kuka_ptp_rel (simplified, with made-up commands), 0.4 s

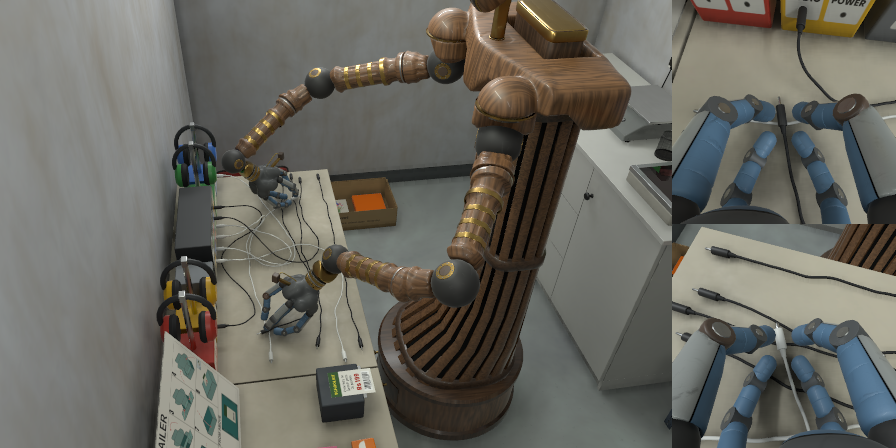R joints 29 76 -111 62 101 -107 -27, 620 -280 36, -66 -21 -72, 27 83 -49, 34, tips 0 -27 179, 26 0 179, 0 26 179, -26 0 179. L joints 64 76 -122 114 14 -58 -135, 723 340 35, 68 10 -72, 61 -63 49, 34, tips 0 26 178, 26 0 179, 0 -27 179, -26 0 179. Torso joints 416. Base. Camera 723 1540 1381, -12 -77 -63, -99 15 1

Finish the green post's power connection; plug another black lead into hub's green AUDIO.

R: PTP_REL {A1 -0.38, A2 -0.10, A3 0.04, A4 -0.73, A5 0.20, A6 -0.54, A7 -0.19}
R: GRIP(33.8)
L: PTP_REL {A1 0.02, A2 0.05, A3 -0.02, A4 -0.06, A5 0.05, A6 0.14, A7 0.01}
L: GRIP(33.6)
